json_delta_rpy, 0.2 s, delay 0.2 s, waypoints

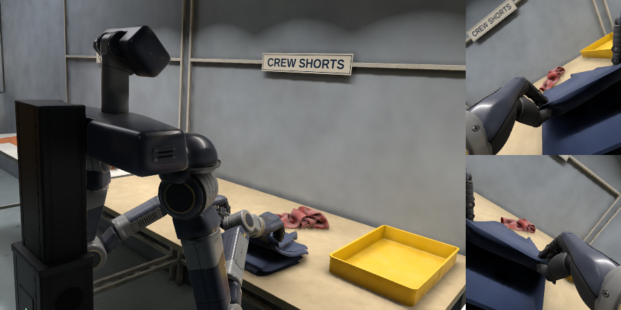R 530 -87 102, 53 16 -83, 84 1 54, 3, tips 15 33 124, 22 51 126, 1 51 126, -13 49 123, -28 49 110. L 529 101 102, 53 -15 -83, -84 -1 -54, 3, tips 18 -32 124, 22 -51 126, 4 -49 125, -13 -45 121, -28 -49 110. Base. Camera -431 -815 612, 71 67 -20, 69 -72 6

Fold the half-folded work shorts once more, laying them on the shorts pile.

{"right": {"position": {"x": -12.1, "y": 0.0, "z": -11.2}, "rotation": {"roll": 0.1, "pitch": -1.1, "yaw": 0.0}, "grip": 0.01, "thumb": {"thumb_x": 4.1, "thumb_y": 38.3, "thumb_z": -18.9}, "index": {"index_x": -3.9, "index_y": -24.4, "index_z": -12.1}, "middle": {"middle_x": 3.8, "middle_y": -12.1, "middle_z": -6.1}, "ring": {"ring_x": 0.4, "ring_y": -1.6, "ring_z": -0.7}, "little": {"little_x": 0.1, "little_y": 0.9, "little_z": 0.0}}, "left": {"position": {"x": -12.1, "y": 0.2, "z": -11.3}, "rotation": {"roll": -0.1, "pitch": -1.0, "yaw": 0.0}, "grip": 0.01, "thumb": {"thumb_x": 1.3, "thumb_y": -37.2, "thumb_z": -17.8}, "index": {"index_x": -3.4, "index_y": 23.2, "index_z": -11.4}, "middle": {"middle_x": 0.1, "middle_y": 8.4, "middle_z": -4.6}, "ring": {"ring_x": 0.8, "ring_y": 2.6, "ring_z": -1.4}, "little": {"little_x": 0.1, "little_y": -0.4, "little_z": 0.0}}, "base": {"forward": 0.0, "left": 0.3, "turn_left": 0.0}}
